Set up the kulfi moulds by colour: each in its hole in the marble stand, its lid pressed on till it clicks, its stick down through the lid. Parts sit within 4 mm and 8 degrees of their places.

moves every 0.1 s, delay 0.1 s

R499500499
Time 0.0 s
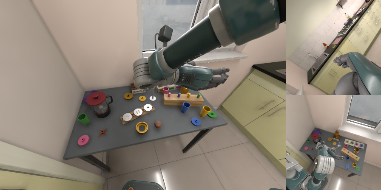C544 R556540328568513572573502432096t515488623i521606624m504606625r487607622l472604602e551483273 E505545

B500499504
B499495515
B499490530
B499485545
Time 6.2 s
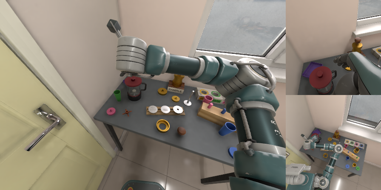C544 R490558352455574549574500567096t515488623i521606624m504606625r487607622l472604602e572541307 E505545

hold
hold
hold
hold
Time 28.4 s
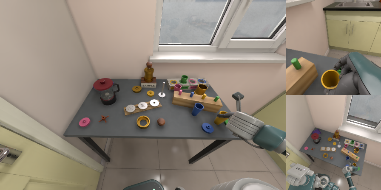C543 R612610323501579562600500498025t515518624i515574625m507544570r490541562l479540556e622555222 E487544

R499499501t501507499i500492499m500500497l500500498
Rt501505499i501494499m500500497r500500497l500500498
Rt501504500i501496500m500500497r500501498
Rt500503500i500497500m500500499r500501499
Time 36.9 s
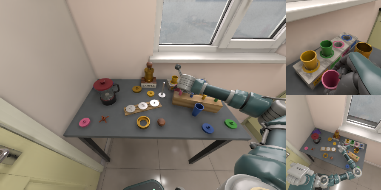C544 R566610385476583551591500542029t515516624i515576625m507543574r490540566l478539559e610562289 E487544

Rt502527494i503474493
R500492499t501520496i502481495m500500497r500500497l501501497
R500478499t501517497i502484497m500500497r500500497
R505463502t501513498i502488498m500500497l500500498
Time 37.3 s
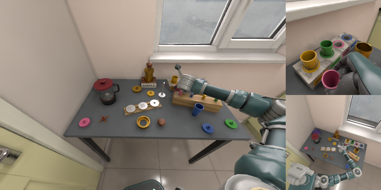C544 R566609385476583551591500542025t515518624i515573625m507543571r491540562l479540557e610561288 E487544

R512452506500501500500t500509499i501491499m500500497r500500497l500500498
R522450513500502500500t500507499i500493499m500500497l500500498
R529454518500502500500t500505500i500495500m500500497r499501498l500501498
R537463523500503500500t501504500i501496500m500501498
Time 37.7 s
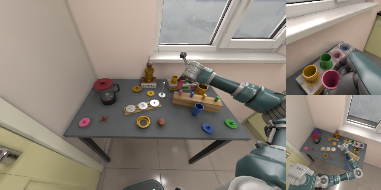C544 R573591390477583551591500541026t515518624i515574625m507544567r491540559l479540554e611557288 E487544

R542471527500503500500t501503500i501497500m500500501r499501500l500501500
R545482530500503500500t500502500m500500503r500501502l500499502
R546493531500503500500i500498500m500500504r500500503
R544508529501503499500r500500503l501499503
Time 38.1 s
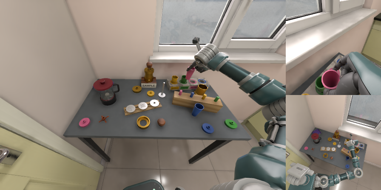C544 R590581401479583551593501537027t515517625i515575626m507544568r490541560l478540554e609555291 E487544

R538524525501503499500t500502500m500500503r500500503e493504510
R528535518501503499500r500500502e494506507
R515534509l500500501
R505526502i500498500m500500501r500500501
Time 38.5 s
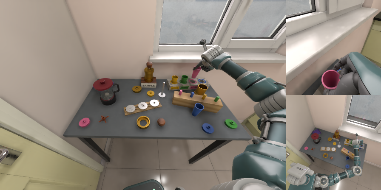C544 R605592411481583553594500534028t515517625i515575626m507544571r490541563l479540557e606557294 E487544

R500513499l500500501
Rm500500501
Rr500500501
hold
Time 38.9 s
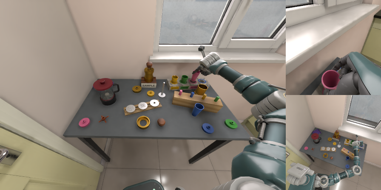C544 R605596411481583553594500533028t515517625i515575626m507544572r490541564l479540558e606558294 E487544

R499500499
R499506499i500499499
R499513498m500500501
R499518498t501501500
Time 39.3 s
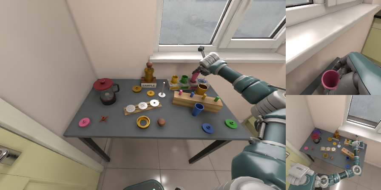C544 R605598411481583553594500533028t515517625i515575625m507544572r490541564l479540558e606559294 E487544

R500520498t501503500i501497500
R499518499t501507499i501493499m500500498r500500499l500500499
R499515499t501509499i501491499m500500497r500500497l500500498
R499508499t500508499m500500497
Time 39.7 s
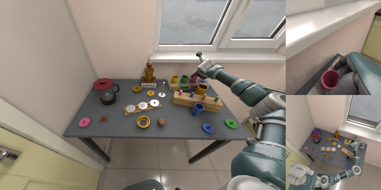C544 R605605411481583553594500533026t515518625i515575625m507544572r490541564l478540558e606561294 E487544

Rt500506499i500494499m500500497r500500497l501501498
R499499498t500505499i500495499m500500497r500500497l501501498
Rt500504500i500496500r500501498
Rt500503500i500497500m499500500r500501500
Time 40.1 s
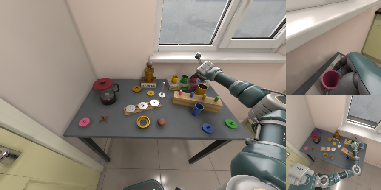C544 R605607411481583553594500533026t515517624i515574625m507544568r490541560l479541555e606562294 E487544

Rt500502500i500498500m500500501r500500501l500500501
R499500499t500500499i500499500
Rt500499500i500501500
Rt500498500i500502500
Rt500498500i500502500
Rt500497500i500503500
Rt500497500i500504500m500500502r500499502l500499501
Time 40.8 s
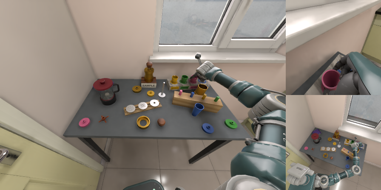C544 R605607411481583553594500533032t515514624i514578625m507544569r490541561l479541555e606562294 E487544

Rm500500504r500499503l500500502
R499497498m500500504r500499503l500500502
R500486495t500496500i500504500m500500503l500500502
R501475490501501500500r500500502
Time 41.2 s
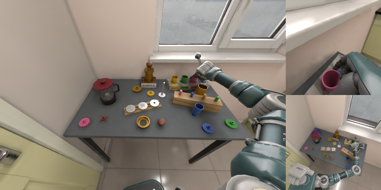C544 R605606410482583553594500533035t515512624i514581625m507544573r490540564l478540558e607561293 E487544

R497472474501503500500m500500501
R491478459501504500500t500499500l500499501
R487484448501506500500r500500501
R486487445500507501500
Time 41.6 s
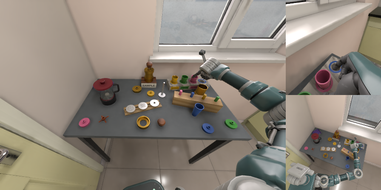C544 R603597397485582555596499528039t515509624i514584625m507544574r490540566l478539559e613558283 E487544

R485490445500507501500l501500501
R485492445501507501500
R484494444501507500500
R484496443500507500500
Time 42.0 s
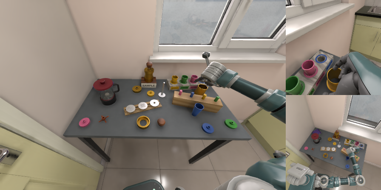C544 R597593375490581558598500518039t515509624i514584625m507544574r490540566l479539560e619556271 E487544

R484498444500508500500
R484500444501508501500
R483503445501508501500
R482506445500509501500
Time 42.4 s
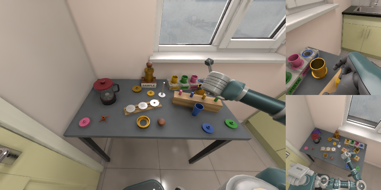C543 R590593351497580560600500506039t515509624i514584625m507544574r490540566l479539560e622554261 E487544

R481511447500509500500
R482516450501508500500e502501493
R485518461501507500500e501503497
R489517475500506501500
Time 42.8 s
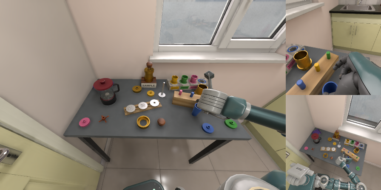C543 R585597334503579562600500496039t515509624i514584625m507544574r490540566l479539560e623554258 E487544

R493512488
R497506496499501500500
hold
hold
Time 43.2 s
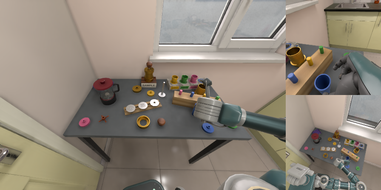C543 R583600331504579561600500493039t515509624i514584625m507544574r490540566l479539560e623555260 E487544

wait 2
R499504502
R499510507
R499515511
R499516513t500502500i500497500
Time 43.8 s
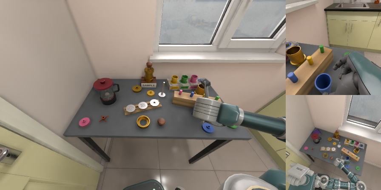C543 R583603333504579561600500493039t515509624i514584625m507544574r490540566l479539560e622555262 E487544

R500514512t500508500i500495500
R500512509t500504500
R500506504t500504500i500495500
R499502501t500503500i501495500
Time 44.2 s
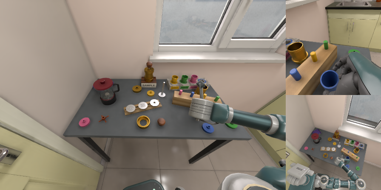C543 R584609338504579561600500493032t515514625i514579625m507544574r490540566l479539560e621557265 E487544

hold
Rt500499500i500499500
Rt501506499i501493499r500500499l500500499
Rt501514498i501485497m500500497r500500497l500500497
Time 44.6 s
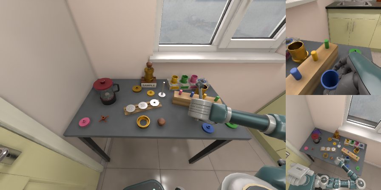C543 R584609338504579561600500493029t515515625i515576626m507544574r490540566l479539560e621557265 E487544

Rt501520496i502480495
R499492498501499500500t501515497i502485497m500500497r500500497l501500497
R499479499501498500500t501513498i502488498m500500497r500500497l501501498
R501464501500495499500t500509499i501491499m500500497r500500497l501501498
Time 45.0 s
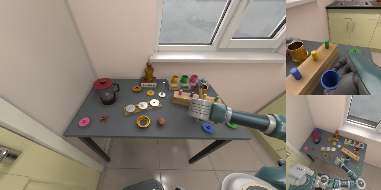C544 R583608338504579561600500494026t515517624i515573625m507544571r490540563l479539556e622556264 E487544

R504453504500491499500t500508499i500492499m500500497r500500497l500500498
R508448510500489500500t500506499i500493499m500500497r500500497l500500498
R511448517500489500500t501505500i501495500m500500497r499501498
R515453527500490500500t501504500i501496500m500500499
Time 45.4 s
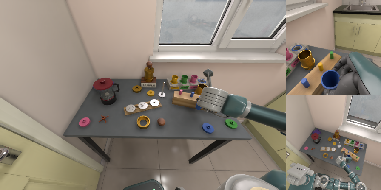C543 R586589342496579561600500506027t515517624i515574625m507544567r491540559l479540554e623553256 E487544

R519461534501491500500t501503500i501497500m500500501r499502501l500500501
R523470540501493500500t500502500m500500503r500501502l500500502
R525478544501494500500i500498500m500500504r500500503
R526486547500496500500r500500503l500499502
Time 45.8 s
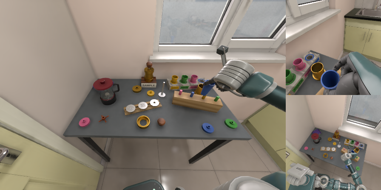C543 R594575356489579560598500517028t515516625i515574626m507544568r490541560l478540555e623553259 E487544

R526493549500497500500t500502500m500500503l501499502
R526500549r500500502
R526505549501499499500l501500501
R526510548501499499500m500500501l500500501
